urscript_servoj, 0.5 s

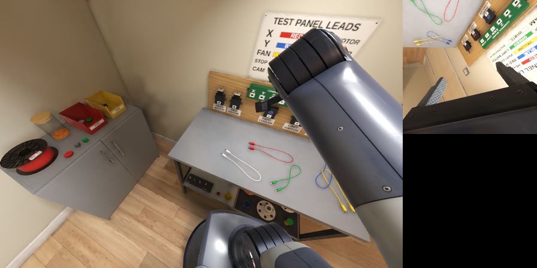R joints -27 -18 94 -50 81 -97, 369 -31 1331, 62 -53 -57, 75 61 25, 110. Torso joints 514. Base. Camera 16 175 1537, 64 16 -75, 25 -97 0
servoj([-0.4653, -0.3197, 1.6413, -0.8727, 1.4058, -1.6908])
rq_move(0)
set_torso([0.514])
set_base([0.000, 0.000, 0.0000])

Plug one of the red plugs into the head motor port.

servoj([-0.4673, -0.3193, 1.6413, -0.8734, 1.4068, -1.6896])
set_base([0.004, 0.024, 0.0001])
